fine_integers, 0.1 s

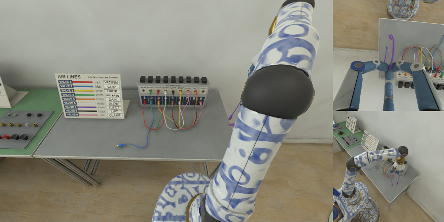R 468 -199 1251, -1 0 -100, 45 89 -1, 0, tips 0 -9 133, 5 5 133, -7 4 134. Base. Head 0 48. Camera 19 151 1594, 67 0 -74, 0 -100 0
46770,-19944,125149,-7189,-30531,78,6,0,-906,13262,501,502,13274,-669,427,13409,0,0,0,4,8364

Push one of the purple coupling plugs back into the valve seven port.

46767,-19941,125159,-7189,-30530,78,0,0,-123,12747,-414,-204,12467,418,-249,12453,11,1,-2,-4,8364
